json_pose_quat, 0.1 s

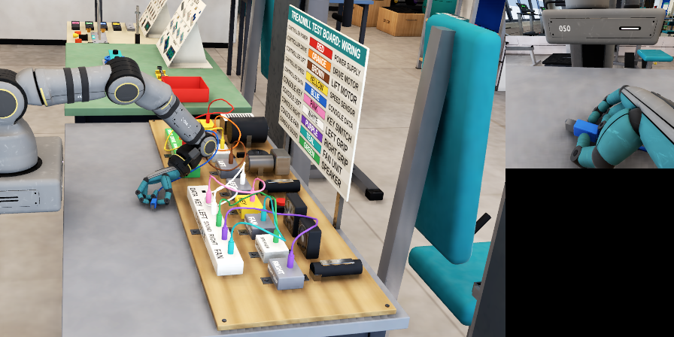R 392 32 804, -18 -68 -71, -97 26 0, 9, tips 14 24 90, 14 55 92, 5 37 60. Base. Camera 220 -1470 1542, 25 89 -38, 97 -24 7
{"arm": {"position": [0.392, 0.032, 0.804], "rotation": [0.302, 0.562, -0.734, 0.232], "gripper": 0.009, "thumb": [0.014, 0.024, 0.090], "index": [0.014, 0.055, 0.092], "middle": [0.005, 0.037, 0.060]}, "base": [0.000, 0.000, 0.000]}

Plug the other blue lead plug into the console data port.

{"arm": {"position": [0.393, 0.030, 0.800], "rotation": [0.303, 0.562, -0.734, 0.233], "gripper": 0.005, "thumb": [0.014, 0.026, 0.090], "index": [0.014, 0.050, 0.092], "middle": [0.005, 0.037, 0.063]}}
